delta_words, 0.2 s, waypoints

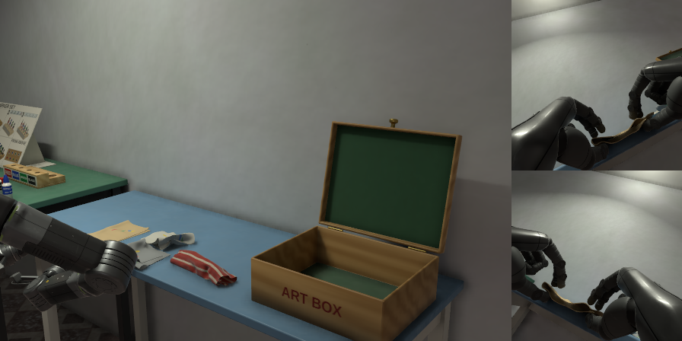R -514 606 1476, 20 33 92, 16 -94 30, 11, tips 15 33 125, 24 59 126, 6 59 125, -10 40 66, -22 39 60. L -582 605 1532, 87 33 37, -27 94 -21, 15, tips 15 -31 125, 24 -62 126, 6 -62 125, -10 -40 66, -21 -39 60. Base. Camera 615, 0 25 97, 100 1 0

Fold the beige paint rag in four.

R left 1 down 4 near 2 tipaway 0 close 11t499508500i500490500m500491500r500500499l500500500 L left 2 down 3 near 2 close 15t500492500i500509500m500508500r500500500l500500499 B500500500
